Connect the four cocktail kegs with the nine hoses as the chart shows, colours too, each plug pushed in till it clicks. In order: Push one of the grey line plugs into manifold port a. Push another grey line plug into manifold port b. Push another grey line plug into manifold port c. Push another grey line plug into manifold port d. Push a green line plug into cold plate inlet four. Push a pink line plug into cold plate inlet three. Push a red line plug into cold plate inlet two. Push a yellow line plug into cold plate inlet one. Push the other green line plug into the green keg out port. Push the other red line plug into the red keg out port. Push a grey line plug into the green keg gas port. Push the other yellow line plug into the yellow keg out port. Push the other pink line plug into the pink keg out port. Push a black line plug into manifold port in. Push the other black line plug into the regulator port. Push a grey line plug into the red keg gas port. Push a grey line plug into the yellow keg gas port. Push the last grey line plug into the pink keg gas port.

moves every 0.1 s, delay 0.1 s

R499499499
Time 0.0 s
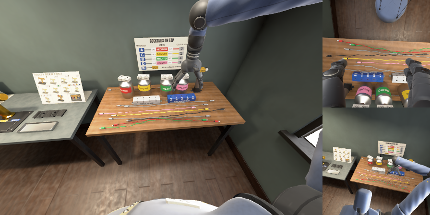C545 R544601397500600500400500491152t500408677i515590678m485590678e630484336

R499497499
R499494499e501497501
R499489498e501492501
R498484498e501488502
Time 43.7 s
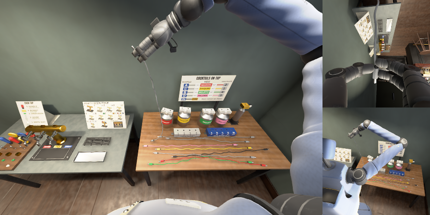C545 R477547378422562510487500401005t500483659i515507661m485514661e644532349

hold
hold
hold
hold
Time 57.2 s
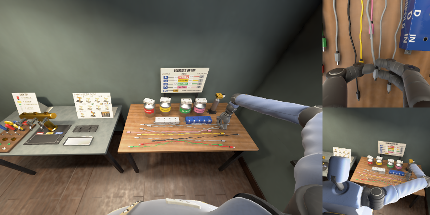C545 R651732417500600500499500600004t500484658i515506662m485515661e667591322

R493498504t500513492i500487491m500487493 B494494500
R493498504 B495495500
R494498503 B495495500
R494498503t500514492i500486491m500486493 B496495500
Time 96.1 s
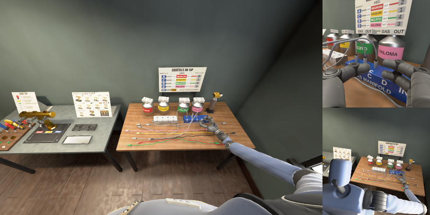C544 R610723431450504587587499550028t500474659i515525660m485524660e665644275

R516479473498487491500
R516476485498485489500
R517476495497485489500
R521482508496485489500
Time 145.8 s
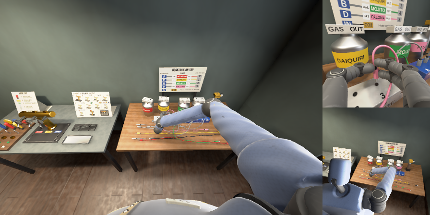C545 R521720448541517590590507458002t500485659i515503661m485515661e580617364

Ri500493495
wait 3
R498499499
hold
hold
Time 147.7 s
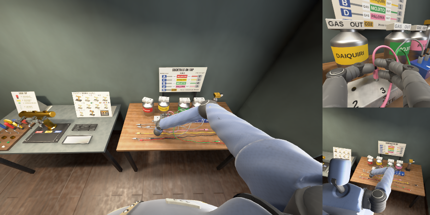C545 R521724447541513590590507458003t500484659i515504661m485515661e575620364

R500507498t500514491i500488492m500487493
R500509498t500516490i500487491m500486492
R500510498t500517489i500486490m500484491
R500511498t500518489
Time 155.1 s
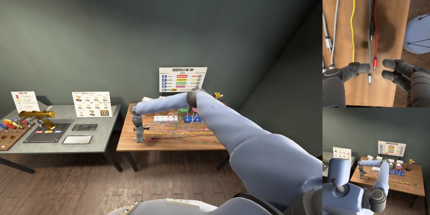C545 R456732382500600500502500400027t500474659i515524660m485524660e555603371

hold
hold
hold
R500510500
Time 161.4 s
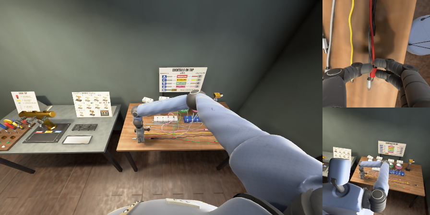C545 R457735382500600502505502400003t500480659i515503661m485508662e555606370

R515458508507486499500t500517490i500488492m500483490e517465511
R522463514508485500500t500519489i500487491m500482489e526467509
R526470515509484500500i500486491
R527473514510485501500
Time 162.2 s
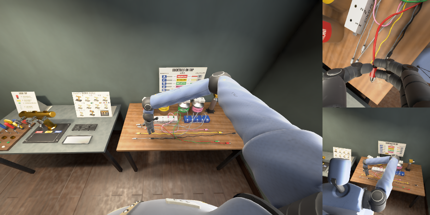C545 R476708393491596528546529416003t500480660i515503661m485508662e580581375

R519479506511486503500t500515492i500490493m500485492
R519481507512486502500t500517491i500489492m500484491e540486491
R518482509513486500500t500518490i500488492m500483490
R517485510513487499500t500520488i500486490m500481488
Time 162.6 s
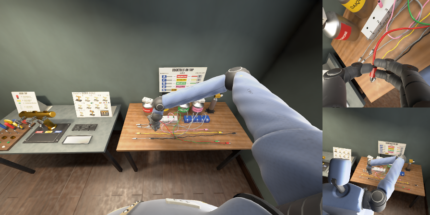C545 R484699397480589541561544434003t500480660i515503661m485508662e598574373

R516489512514488499500
R515492515515489497500m500481489
R514494516515490496500
R512497517515491495500
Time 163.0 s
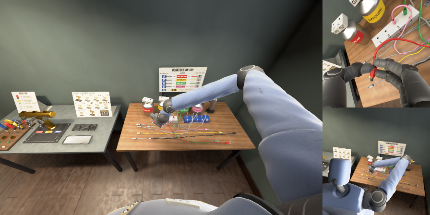C545 R490695403475581553571552453003t500480660i515503661m485508662e610570369

R511500516516492493500
R509502516516494492500
R507503516516495491500e501512498
R506504516515497490500e489507503
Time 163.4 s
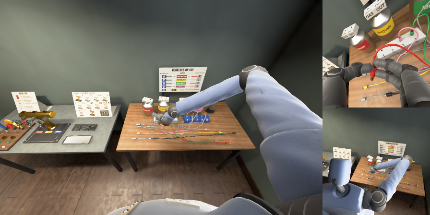C545 R495695411476570567581553475003t500480660i515503661m485508663e612570368

R507506516515498489500e473494511
R504505517515499488500e461491514
R503507516515501488500e460499513
R503506516514503487500e463507511
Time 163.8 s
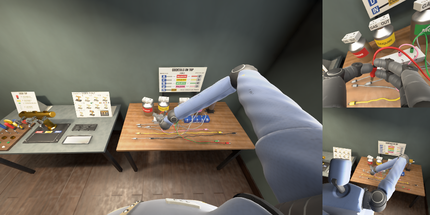C545 R498698420485555582591541490003t500480660i515503661m485508663e603570371

R504507515513504486500e469519506
R503508515512505486500
R503510515512507487500
R503510515512508487500
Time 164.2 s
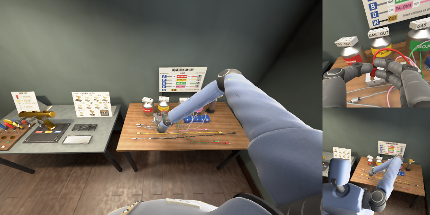C545 R501700427497543590596526491003t500480660i515503661m485508663e591576374

R503510515511509486500
R503511515510510486500
R502513515510511487500
R502515514509511488500
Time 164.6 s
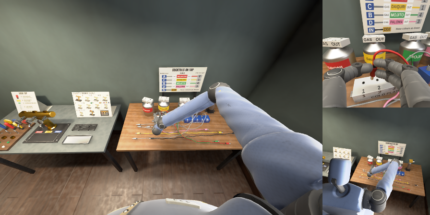C545 R503705435516526595598509481003t500480660i515502661m485508663e584595372

R503517514509512489500
R503519514509512489500
R503522512508511490500
R503522510505507494500
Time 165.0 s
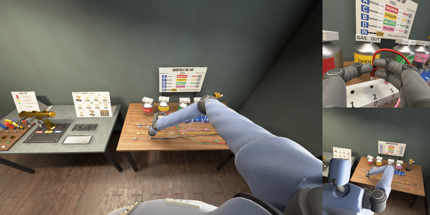C545 R506712442535510593593496465003t500480660i515502661m485508663e573613367

R503520508
R502511505
hold
R499499499500500501500
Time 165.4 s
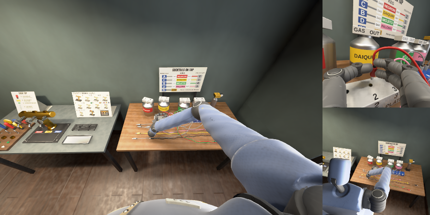C545 R508720445542503591591493459003t500480660i515502661m485508663e565622363

hold
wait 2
R499499499
hold
hold
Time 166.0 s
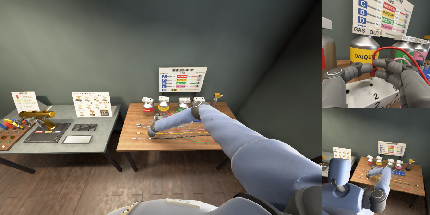C545 R508720446542504591591493459003t500480660i515502661m485508663e565622363

R499499499496500501500
R499500499492500503500
R499500499491500504500
R499500499492500504500
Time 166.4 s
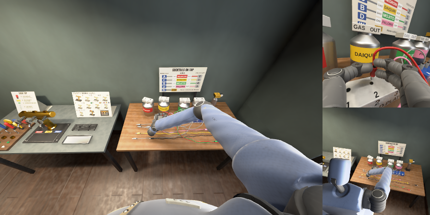C545 R508721446542510590591493459003t500480660i515502661m485508663e568621363

R498500499495500502500
hold
hold
hold
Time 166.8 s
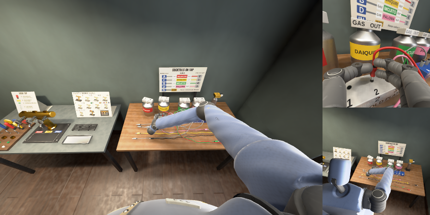C545 R507722446542518589591493459003t500480660i515502661m485508663e572622363

R500498499
hold
hold
hold
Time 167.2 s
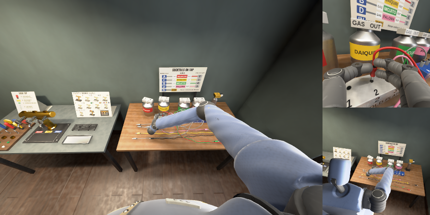C545 R507722446541518589591493459003t500480660i515502661m485508663e572622363

R500500499
R500501499500500501500
R500502499
R500503499
R500505499
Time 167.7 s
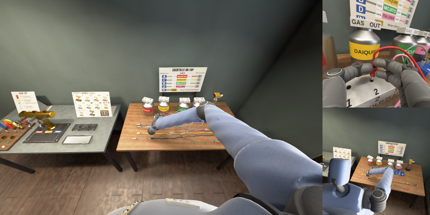C545 R508722446541519589591494459003t500480660i515502661m485508663e572622363

R499505499
R498503499
R498501499
R498502500
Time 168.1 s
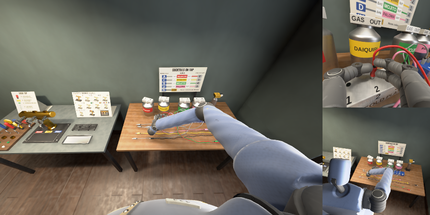C545 R508725446541519589591494459003t500480660i515502661m485508663e571623362

R498504500
R499507499
R499508499
R499510499
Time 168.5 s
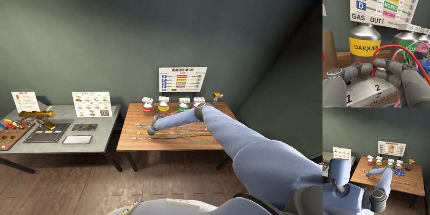C545 R507726446541518589591494459003t500480660i515502661m485508663e569624362

R499511499
R499509499
R499507499
R499503499
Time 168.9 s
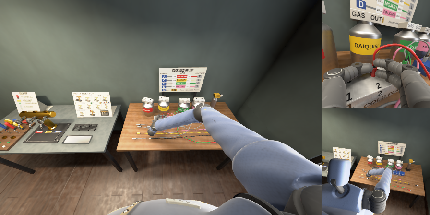C544 R507728447542518589591494459003t500480660i515502661m485508663e568625363

R500499499
R500498499
hold
hold
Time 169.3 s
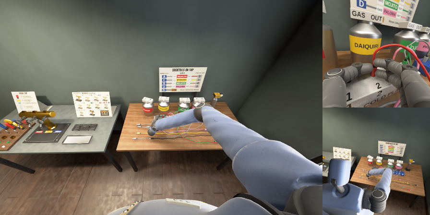C545 R507728446541519589591493459003t500480660i515502661m485508663e569624362

R499498498t500518489i500490492m500484489
Rt500509494i500503497m500497495
R498499498t500498498i500516500m500510496
R498498496t500494500i500520500m500512498
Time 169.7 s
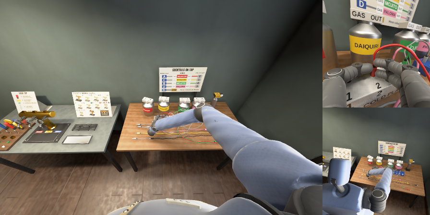C545 R507728446541519589591493459004t500480660i515504661m485509663e569624362

R495494488t500492501i500519499m500514498
R490490478t500494500i500511499m500511500
R484486468t500498499i500504500m500506500
R481484461
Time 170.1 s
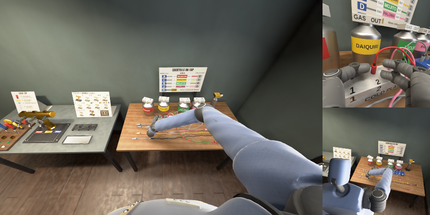C545 R505726441541519589591494459027t500474660i515525660m485522660e570625361

R480482458500499500500t500501500e507503497
R481481460499496502500i500499500e509497501
R486483469498492506500e515485506
R491484478496488509500e519471513
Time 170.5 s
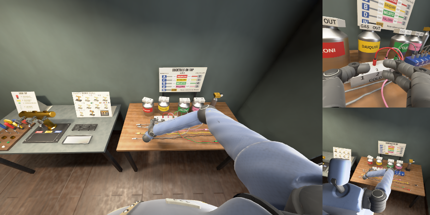C545 R498720426539521590592494461028t500474659i515525660m485524660e575626360

R494484484494487511500e521460517
R495483487493487512500e520454517
R496482490493488513500e516450517
R495480491492489513500e514446516
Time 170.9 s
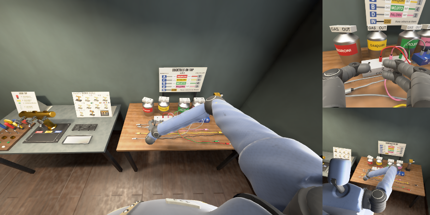C545 R494713416516533593598508480028t500474659i515524660m485524660e583610367

R495480492491491513500
R495481493490491514500
R493482493488492514500
R492482493487494514500
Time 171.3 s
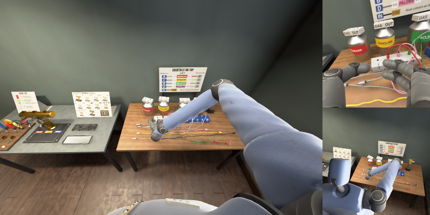C545 R492706413498544590597523491028t500474659i515524660m485524660e587586373

R492483492487495514500e530472497
R491483493486496513500e542490490
R490484492485498513500e553511483
R489484493485500512500e545516483
